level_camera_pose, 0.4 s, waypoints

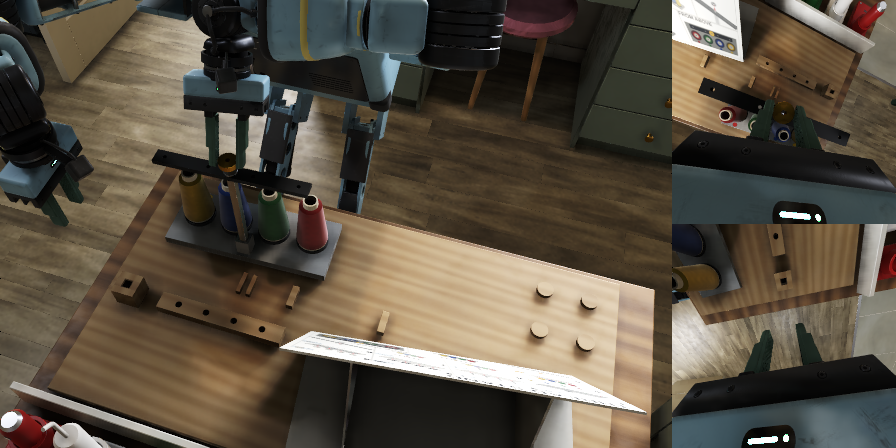R -393 732 554, 0 100 0, -27 0 -96, 33. L -158 690 612, -7 87 -49, -99 -2 11, 28. Base. Camera 966, 0 81 58, 100 0 0
R402683389500600500473500404033 L461673403493587451401498511028 B500500500

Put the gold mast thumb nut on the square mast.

R402683388500600500472500404033 L461675403493587451401499513000
